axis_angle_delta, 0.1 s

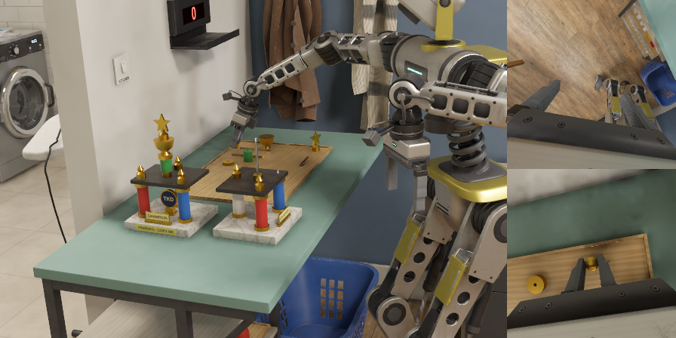R 405 -706 37, 31 -22 -93, -57 -82 1, 23. L 308 350 229, 0 0 -100, 0 -100 0, 110. Base. Camera 937 1616 793, -23 -91 -34, -96 26 -5

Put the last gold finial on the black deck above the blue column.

right position: 0.1 2.8 3.1; rotation: 0.96 -0.18 -0.20 0.1; gripper: 0.0
left position: -0.1 0.0 0.0
